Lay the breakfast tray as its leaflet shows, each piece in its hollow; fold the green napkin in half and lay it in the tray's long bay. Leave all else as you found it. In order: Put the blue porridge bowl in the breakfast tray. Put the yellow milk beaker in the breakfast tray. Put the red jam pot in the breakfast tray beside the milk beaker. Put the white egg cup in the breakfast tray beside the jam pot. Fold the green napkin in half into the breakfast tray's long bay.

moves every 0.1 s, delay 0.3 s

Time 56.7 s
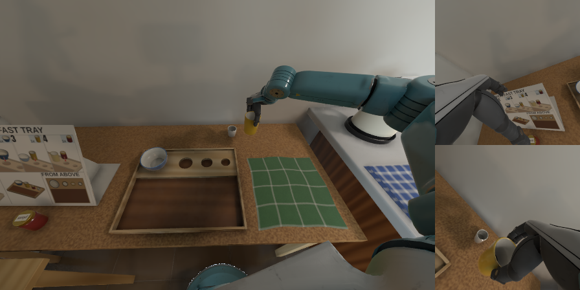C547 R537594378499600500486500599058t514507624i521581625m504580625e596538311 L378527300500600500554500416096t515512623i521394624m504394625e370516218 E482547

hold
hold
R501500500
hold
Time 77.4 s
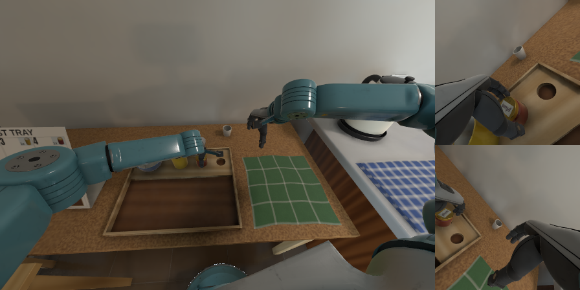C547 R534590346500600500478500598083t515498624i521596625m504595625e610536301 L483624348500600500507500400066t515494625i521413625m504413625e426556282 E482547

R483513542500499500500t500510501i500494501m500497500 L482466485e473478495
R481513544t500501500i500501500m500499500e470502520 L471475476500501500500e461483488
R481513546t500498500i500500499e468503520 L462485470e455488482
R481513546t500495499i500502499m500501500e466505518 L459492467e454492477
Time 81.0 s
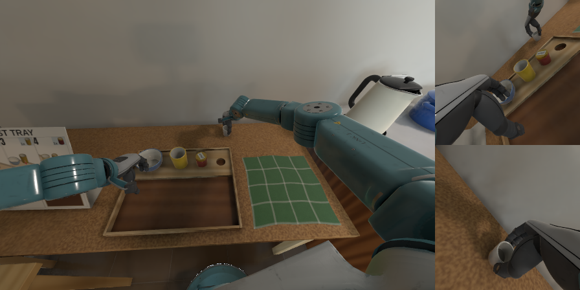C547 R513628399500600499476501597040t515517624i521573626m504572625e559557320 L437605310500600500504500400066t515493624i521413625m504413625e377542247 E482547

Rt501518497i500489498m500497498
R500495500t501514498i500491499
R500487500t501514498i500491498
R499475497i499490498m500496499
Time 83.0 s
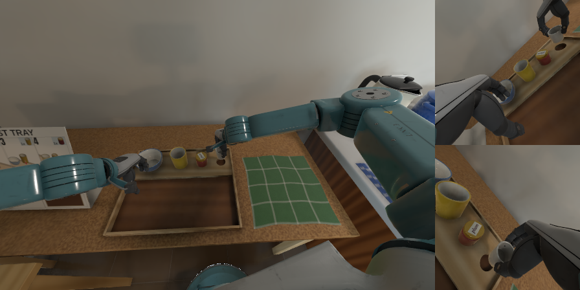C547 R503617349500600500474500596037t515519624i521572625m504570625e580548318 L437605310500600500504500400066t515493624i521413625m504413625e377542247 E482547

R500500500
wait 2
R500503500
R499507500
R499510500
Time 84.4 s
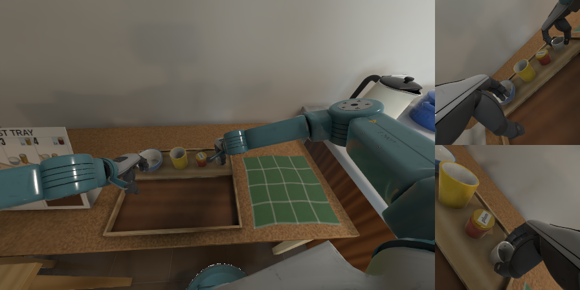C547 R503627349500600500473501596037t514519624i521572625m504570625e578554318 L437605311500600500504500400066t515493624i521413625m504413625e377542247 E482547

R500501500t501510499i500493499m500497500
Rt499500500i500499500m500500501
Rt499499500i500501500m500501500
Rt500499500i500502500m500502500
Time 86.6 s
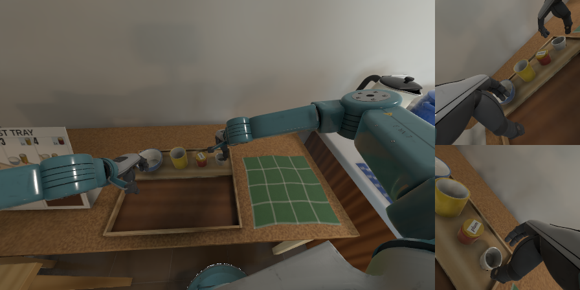C547 R505615351500600500473500596063t515508625i521586626m504586625e581548318 L437605311500600500504500400066t515493624i521413625m504413625e377542247 E482547

R537510535
R534510531
R526508523
R517505515
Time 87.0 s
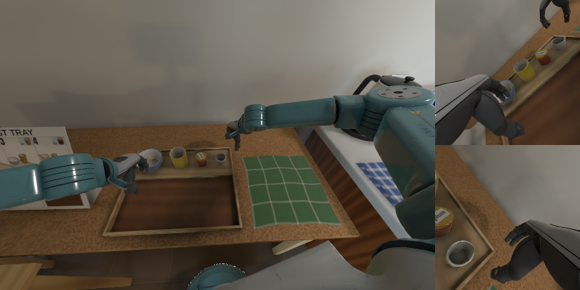C547 R517615362500600499473501596063t515508625i521586626m504586625e590545315 L437605310500600500504500400066t515493624i521413625m504413625e377542247 E482547

R508502508500500500500
hold
hold
hold
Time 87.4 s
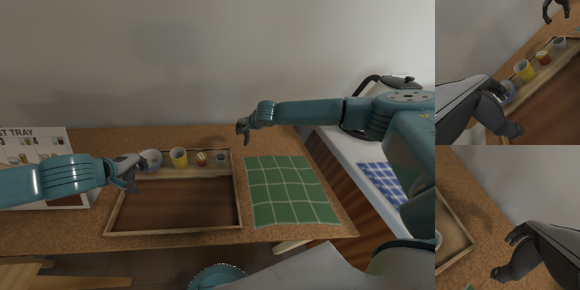C547 R529618372500600499473501596063t515508625i521586626m504586625e594546313 L437605310500600500504500400066t515493624i521413625m504413625e377542247 E482547

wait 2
B497499497
B488494490
B474488479
B462483469
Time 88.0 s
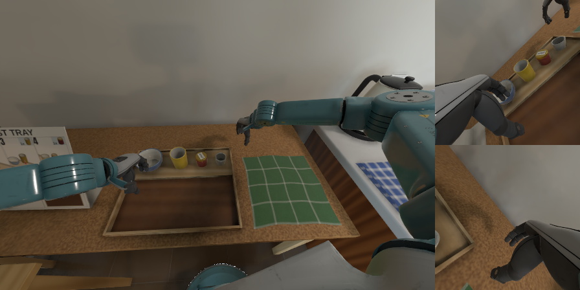C547 R529618373500600498472502596063t515508625i521586626m504586625e594546313 L437605310500600500504500400066t515493624i521413625m504413625e377542247 E482547

B453480461
B448478457
R500500500 B446477456
B449478458
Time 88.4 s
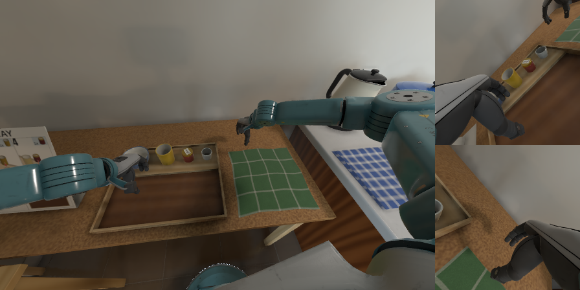C547 R529618373500600498473502596063t515508625i521586626m504586625e590546316 L437605310500600500504500400066t515493624i521413625m504413625e374542247 E482547

B455481463
B465485471
B478490481
B491496491
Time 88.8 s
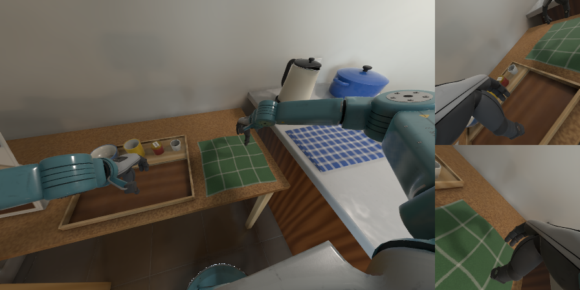C547 R529618373500600499473501596063t515508625i521586626m504586625e590546316 L437605310500600500504500400066t515493624i521413625m504413625e374542247 E482547

hold
hold
hold
hold
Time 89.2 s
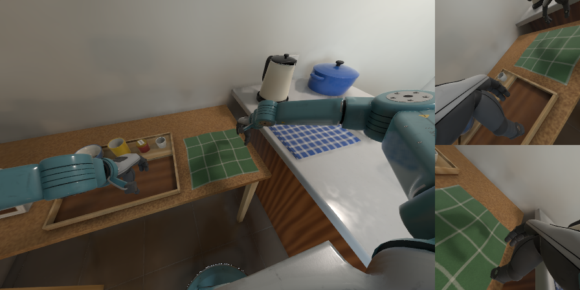C547 R529618373500600499472501596063t515508625i521586626m504586625e594546313 L437605310500600500505501400066t515493624i521413625m504413625e376542247 E482547

hold
hold
R500501500t500503500i500499500m500498500 L505501506500499500500t500498500i500503500m500502500
R500502499t500504500i500496500m500496500 L511502513500498500500t500495500i500505500m500505500
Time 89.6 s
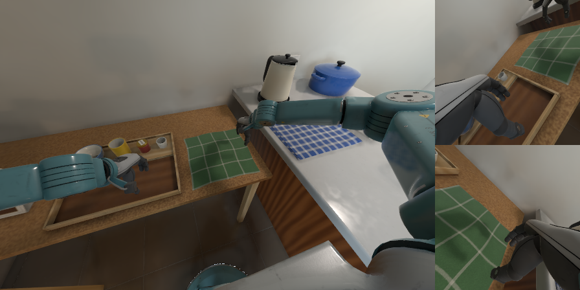C547 R529618373500600499472502596063t515508625i521586626m504586625e594546313 L437605310500600500504500400066t515493624i521413625m504413625e377542247 E482547

R500503499 L518504523500497500500
R500504499t500505500i500498500m500499500 L524505531500496500500t500499500i500501500m500501500
R500505499t500501500i500499500m500499500 L529506536499495500500t501492500i500505500m500502500
R500506499t500505500i500496500m500498500 L531507538499494500500t500499500i500502500m500501500e537504538
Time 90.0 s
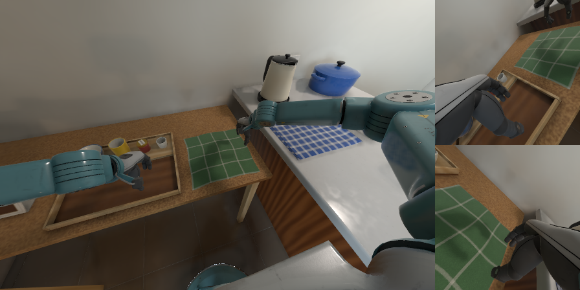C547 R529619373500600499473501596059t515510625i521584626m504584625e594546313 L440606314500600500506500400060t515491625i521416625m504416625e379542250 E482547

R500506499t500499500i500499500m500499500 L532507539500494500500t500492500i500506500m500503500e540504536
R501507500 L532506539501494500500t500502500i500498500m500501500e542506532
R501507500 L531506539500494500500e544508528
R500506500 L531507539500494500500m500499500e546508525
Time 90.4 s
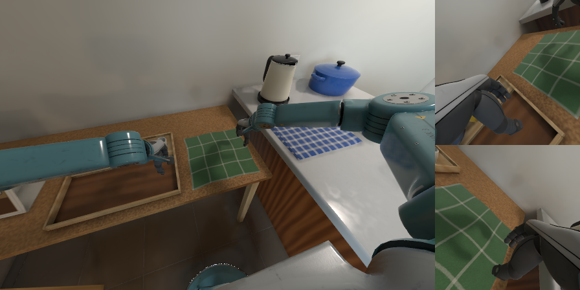C547 R529621372500600498473502596054t515513625i521582626m504582625e594547313 L450608327500600499513499401052t515486625i521420625m504418625e392545266 E482547

R500506500 L531511538500494500500e548510521
R500506500 L529517536501495500500e549513516
R500504500 L521525527501497500500
R500504499 L512530517501498500500
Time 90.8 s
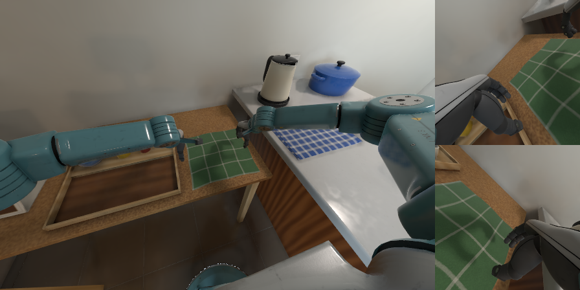C547 R529624372500600498473502596054t515512625i521581626m504582625e593548313 L465611346500600498523498403054t515487625i521418625m504418625e410547278 E482547

R499503500 L504527508
R499502500 L501520503
L500511500
hold
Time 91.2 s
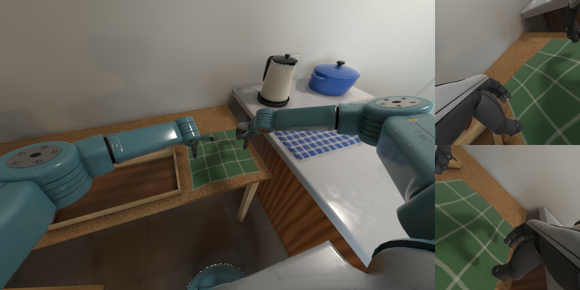C547 R529626372500600498473502596055t515512625i521581626m504582625e593549313 L473622356501600498527498404055t515488625i521418625m504418625e428554283 E482547

hold
hold
hold
hold
R502507500 L500507501e501511497
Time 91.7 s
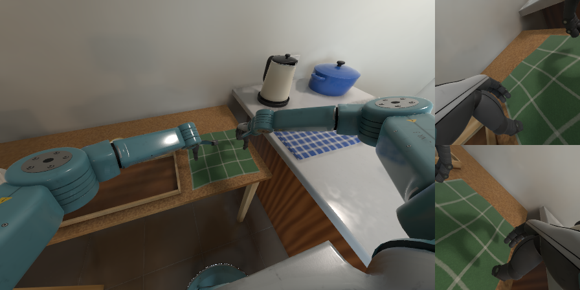C547 R529626372500600498472502596055t515512625i521581626m504582625e593549313 L473626356500600498527498404055t515488625i521418625m504418625e430558282 E482547

R503513499500501500500 L501513501500501500500e504518496
R502516498 L501516501e505518495
R500514499500501500500 L500514501e505514496
R500513499 L500513500e504512497
R500512500 L500511500e503510497
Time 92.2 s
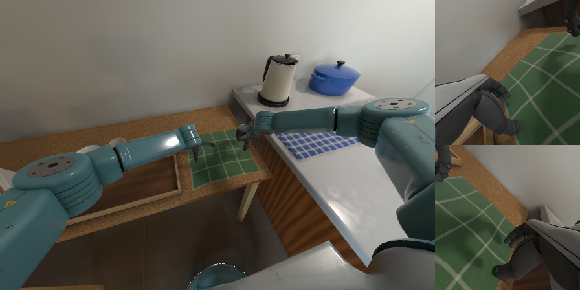C547 R530629372500600498473502596055t515512625i521581626m504582625e593550313 L474629356500600498527498404055t515488625i521418625m504418625e431561282 E482547

L500507500
hold
R500503500i500502500
hold
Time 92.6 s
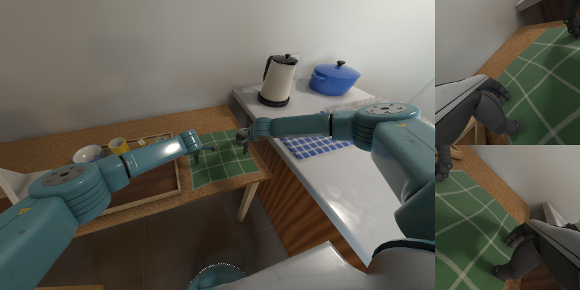C547 R530634372500600499474502597054t515512625i521580626m504582625e591553313 L474634356500600498526498404055t515488625i521418625m504418625e433566280 E482547

hold
Li500512501m500511501
Ri500503500 Li502508502m499509503
Li502508502m499509503
Li501509501m500511501
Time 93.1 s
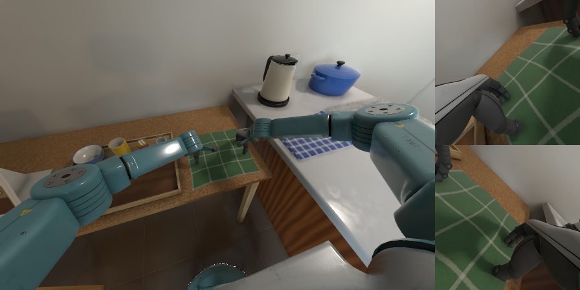C547 R530634372500600499474501597054t515512625i521580625m504582625e591553313 L474634357500600499526499404055t515488625i521418625m504418625e433567280 E482547

Rm501501501 Li499511500m500513500
Ri500503500 Li499513499m501514499
Ri500504500 Li498514497m501515498
Li499512497m501515497
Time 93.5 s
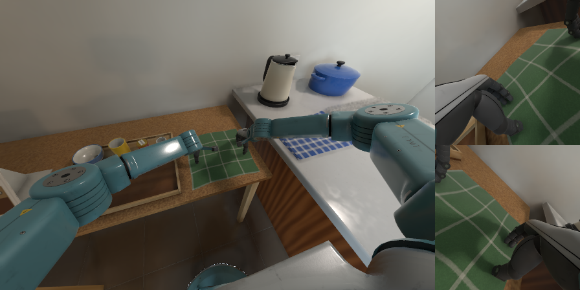C547 R529634372500600499474501597054t515512625i521581625m504582625e591553313 L474633357500600500526500404048t515488625i523428628m503423628e433567280 E482547

Rm500502501 Lm501515497
Ri500499500 Lm500515496
Ri500498500 Lm500513497
Lm500510497
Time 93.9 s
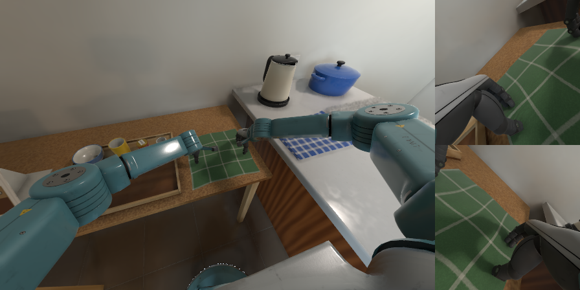C547 R530634372500600499474501597056t515512625i521584625m504581625e591553313 L473633357500600500526500404034t515488625i521446625m504433628e433567280 E482547

Rm500503501
Ri500499500
hold
Ri500491500m500492500
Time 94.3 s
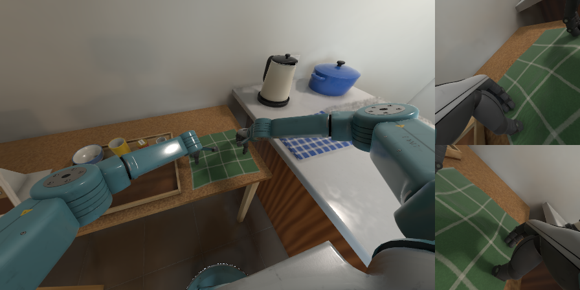C547 R530634372500600499474501597055t515512625i521583625m504581625e591553313 L474634357500600499526499404026t515488625i521448624m504445625e433567280 E482547

Ri501492502m499491503
Ri502492502
Ri501492501m499490501
Ri500489500m500487499
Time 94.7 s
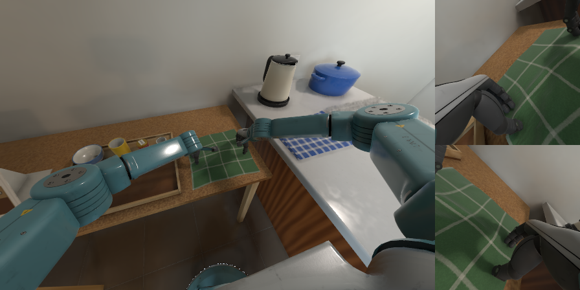C547 R530634372500600499474501597052t515512625i521578626m504580626e591553313 L474634357500600499526498404024t515487625i521448624m504448624e433567280 E482547

Ri499488499m501486498
Ri499488499m501486498
Ri499487498m501486498
Ri499490498m500487498
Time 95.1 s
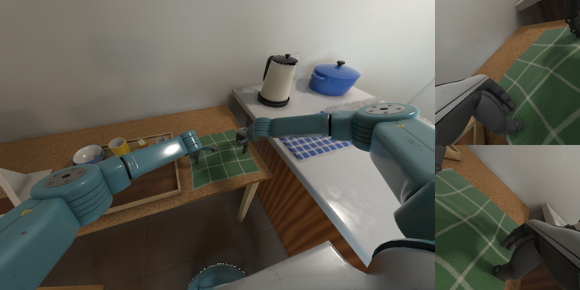C547 R529633372500600500474500596044t515512625i522568627m503573628e591553313 L474634357501600499526498404024t515487625i521448624m504448624e433567280 E482547

Rm500487497
hold
Ri500499499
R501502499
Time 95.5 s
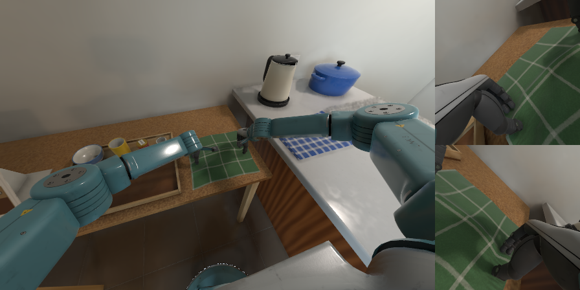C547 R529634372500600499474501597030t515512625i521554625m504560626e591553313 L474634357501600499526498404024t515487625i521448624m504448624e433567280 E482547

hold
hold
hold
R501500498505500501500t500510500i500500502m500498501 L501501497505500502500t500489500i500500501m500501502e495507496
